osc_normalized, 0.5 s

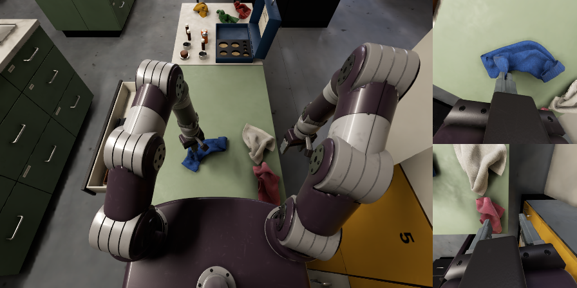R 385 -305 329, 0 0 -100, 17 -98 0, 61. L 438 102 237, 1 0 -100, 51 -86 1, 4. Base. Head 0 60. Camera 10 -1 1024, 50 0 -87, 0 -100 0

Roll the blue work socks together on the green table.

[0.001, 0.002, 0.000, 0.000, 0.000, 0.000, -0.30, -0.004, -0.153, 0.159, 0.000, 0.007, -0.240, 1.00, 0.000, 0.000, 0.000, 0.000, 0.000]
